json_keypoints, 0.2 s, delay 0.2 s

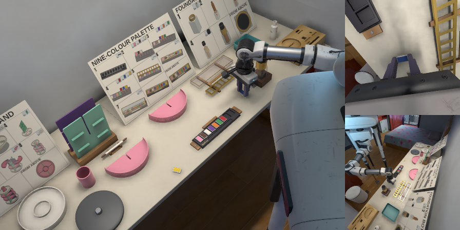R 698 215 804, 0 0 -100, 80 59 0, 29. Base. Camera -369 347 1909, 65 11 -75, 4 -99 -11
{"arm": {"points": [697.3, 214.8, 924.3, 678.0, 200.9, 804.2, 717.3, 229.9, 804.4]}, "base": [0.0, 0.0, 0.000]}

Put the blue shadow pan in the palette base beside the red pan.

{"arm": {"points": [651.6, 244.0, 952.2, 635.8, 230.6, 832.2, 667.2, 257.1, 832.2]}, "base": [0.0, 0.1, 0.000]}
